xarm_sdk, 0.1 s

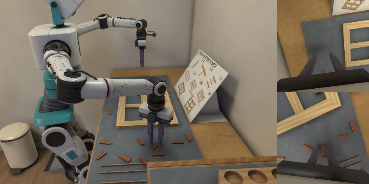R 401 -496 33, -1 0 -100, 71 -71 -1, 30. L 540 160 153, 0 0 -100, -23 -97 0, 58. Base. Camera 162 -1144 613, 23 86 -45, 96 -27 -3
right.set_servo_cartesian([400.7, -495.8, 32.8, -179.6, 0.3, 44.9])
right.set_gripper_position(202)
left.set_servo_cartesian([539.6, 159.9, 153.0, 179.9, -0.1, -13.5])
left.set_gripper_position(386)
base.move(0.0, 0.0, 0.0)

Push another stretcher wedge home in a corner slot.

right.set_servo_cartesian([400.8, -496.1, 25.7, -179.9, 0.5, 44.9])
left.set_servo_cartesian([539.6, 159.9, 153.1, 179.9, -0.1, -13.5])
base.move(-0.3, 0.0, 0.0)
